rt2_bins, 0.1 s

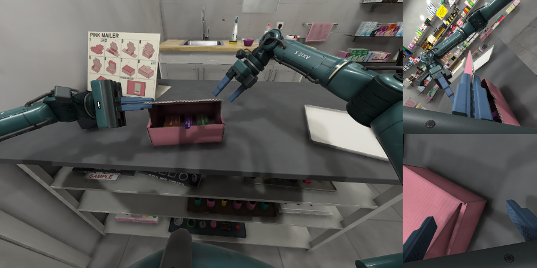R 613 -158 98, 7 62 -78, 51 -70 -50, 100. L 456 78 162, -11 -99 4, -48 2 -88, 2. Camera 114 -11 330, 77 -10 -63, -12 -99 0

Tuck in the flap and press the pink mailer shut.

0 128 136 128 128 128 128 24 128 128 128 129 127 128 255
